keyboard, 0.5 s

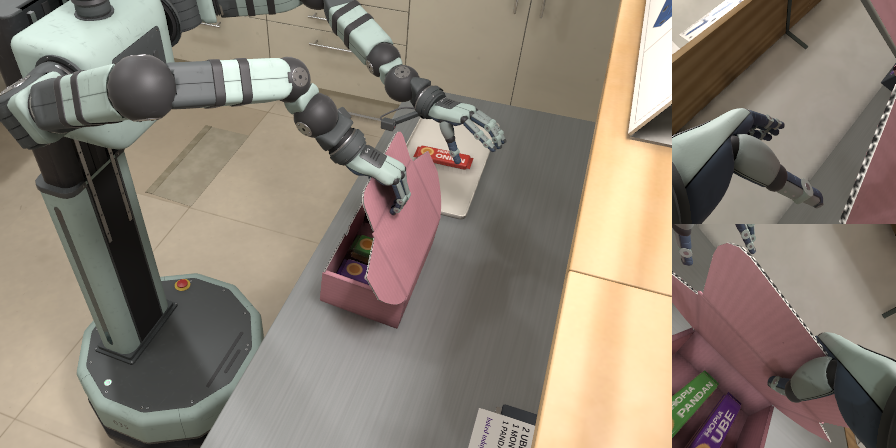R 88 755 848, 19 98 -6, 91 -20 -36, 0, tips 12 33 104, 17 46 105, 4 46 105, -10 48 102. L 248 754 981, 49 71 -50, -51 70 50, 81, tips 12 11 103, 18 -89 104, 3 -89 105, -11 -91 103. Base. Camera 1779, -1 69 72, 100 1 0

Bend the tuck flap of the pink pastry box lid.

R> d1 L> s1
